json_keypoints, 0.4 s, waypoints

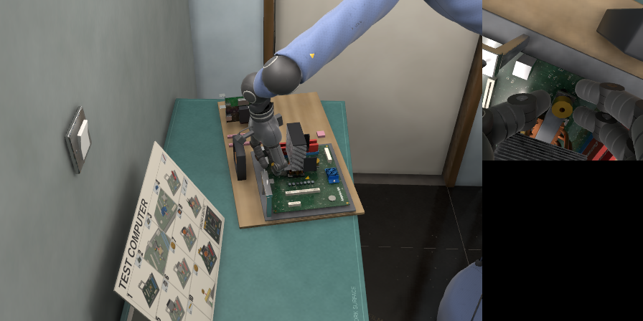R 879 37 865, -15 -6 -99, 53 -85 -3, 23, tips 0 -24 176, 15 22 178, -15 22 178. Base. Camera 830 1218 1939, 8 -74 -67, -100 -9 -3
{"arm": {"points": [896.0, 43.6, 983.8, 867.1, 55.2, 865.9, 889.9, 18.4, 864.7], "thumb": [0.0, -23.6, 176.1], "index": [15.2, 22.2, 177.9], "middle": [-15.2, 22.2, 178.2]}, "base": [0.0, 0.0, 0.000]}

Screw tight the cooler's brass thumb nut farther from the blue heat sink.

{"arm": {"points": [891.5, 49.7, 983.2, 860.3, 53.1, 865.3, 892.2, 23.9, 864.0], "thumb": [0.0, -23.5, 176.1], "index": [15.2, 22.2, 178.1], "middle": [-15.2, 22.4, 178.2]}, "base": [0.0, 0.1, 0.000]}
